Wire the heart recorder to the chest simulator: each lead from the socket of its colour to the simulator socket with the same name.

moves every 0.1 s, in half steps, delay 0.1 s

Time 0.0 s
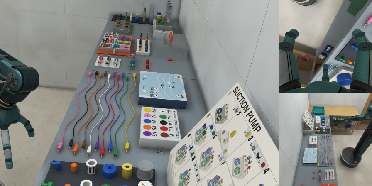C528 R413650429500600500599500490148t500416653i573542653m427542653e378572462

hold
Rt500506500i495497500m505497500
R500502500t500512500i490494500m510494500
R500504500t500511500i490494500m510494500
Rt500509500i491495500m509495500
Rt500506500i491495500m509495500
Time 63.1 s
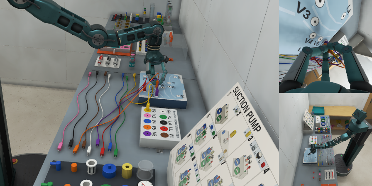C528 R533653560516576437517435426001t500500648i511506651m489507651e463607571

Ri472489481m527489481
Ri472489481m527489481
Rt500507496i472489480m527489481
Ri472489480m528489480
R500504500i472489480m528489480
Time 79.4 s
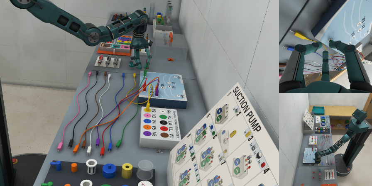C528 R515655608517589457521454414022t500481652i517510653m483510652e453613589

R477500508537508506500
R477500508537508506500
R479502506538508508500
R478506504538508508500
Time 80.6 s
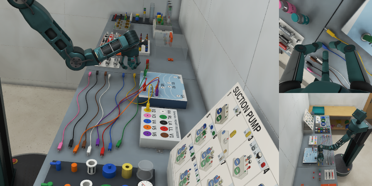C528 R500659614503593537505536407022t500481652i517510653m483510652e439635565

R478524504531506505500
R482524503525506504500
R485526505517504503500
R487526504
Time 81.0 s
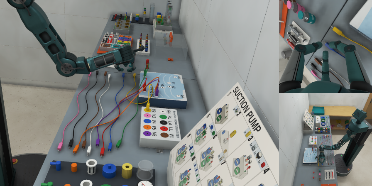C528 R496663616502583556499556417022t500481652i517510653m483510652e431640561

R492516503
R498506502
hold
hold
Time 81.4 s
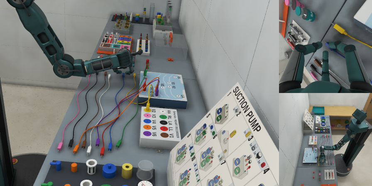C528 R494666617501581559498559419022t500481652i517510653m483510652e428641561

R500508500
R500518500
R500522500
R500520500t500503500i497499500m502499500
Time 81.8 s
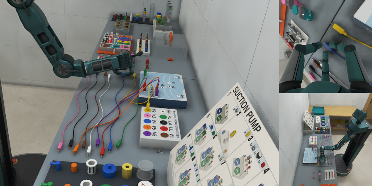C528 R494669617501581559498559419022t500481652i517510653m483510652e428641561

R500518500t500505500i496497500m504498500
R500514500t500505500i495497500
R500512500498500500500t500505500i496498501m503498501
Rt500505500i501501501m498501501
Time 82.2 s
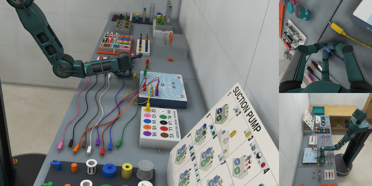C528 R494671617502580559498559420013t500486652i512507652m487508652e428641561

Rt500505500i502501500
R498514502t500505500
Rt500501499i499499500m501500500
Rt500505497i492496497m507496497
R498508500
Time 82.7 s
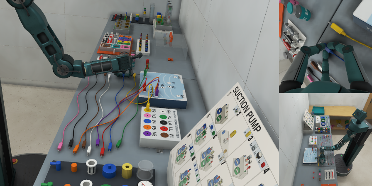C528 R494671617502581559499559419010t500490653i512507652m487508651e428641561

R500500500t500506497
R500488500i492495496m507496497
R500476500t500506497i491495495m509495496
R498468500i489494494m511494494
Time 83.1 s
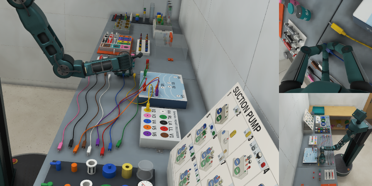C528 R494670617501581559498559419006t500494650i511507652m487507652e428642561

R498470500i488493493m512493493
R500480500t500503498i486493492m513493492
Rt500504498i485492491m514492492
Ri484492490m515492491
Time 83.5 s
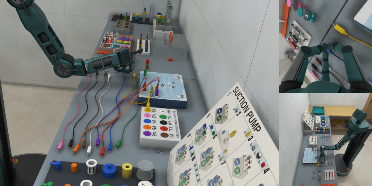C528 R494665617501581558498558419005t500495650i511506652m488507651e428641561

Rt500504498i483491490m516492491
R500498500t500505498i482491489m517491490
R503486495498498498500t500505497i481491488m519491489
R510470488496498499500t500506497i480490487m520490488
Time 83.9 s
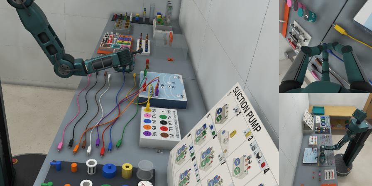C528 R494664616501581558498558419004t500496650i511506652m488507651e429641561

R517452481488498498500i479490486m521490487
R524438476479498497500t500506496i477489485m522489486
R532430470469496497500t500507496i476489484m523489485
R535428468465494496500i475488483m524489484
